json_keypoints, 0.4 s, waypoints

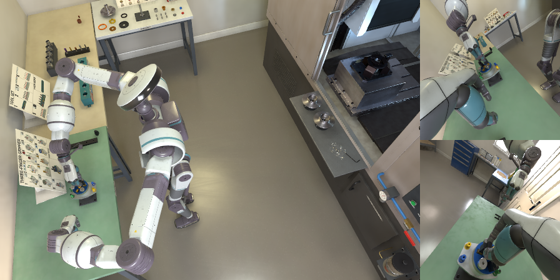R 525 31 190, 0 0 -100, 9 100 0, 4, tips 22 41 153, 24 74 155, 9 56 78. L 544 327 203, 2 1 -100, -6 100 0, 19, tips 22 -31 153, 23 -85 155, 9 -55 93. Base. Camera -76 993 1805, -11 -52 -84, -96 28 -5
{"right": {"points": [525.0, 30.7, 310.3, 523.9, 18.9, 190.3, 526.0, 42.5, 190.3], "thumb": [22.0, 40.9, 152.8], "index": [23.8, 74.3, 154.5], "middle": [8.9, 55.7, 78.2]}, "left": {"points": [541.4, 326.1, 323.2, 542.4, 346.3, 203.4, 544.8, 307.4, 203.2], "thumb": [21.9, -30.5, 153.5], "index": [22.6, -85.3, 154.6], "middle": [8.7, -54.6, 92.6]}, "base": [0.0, 0.0, 0.000]}

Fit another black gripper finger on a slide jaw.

{"right": {"points": [526.6, 31.9, 308.9, 523.8, 20.9, 189.0, 525.2, 40.9, 188.8], "thumb": [23.3, 49.1, 150.7], "index": [25.0, 66.4, 152.5], "middle": [8.9, 55.7, 78.0]}, "left": {"points": [541.7, 326.4, 322.3, 542.7, 346.5, 202.4, 545.1, 307.6, 202.2], "thumb": [22.2, -30.9, 153.4], "index": [22.4, -85.1, 154.5], "middle": [8.6, -54.7, 92.9]}, "base": [0.0, 0.2, 0.000]}
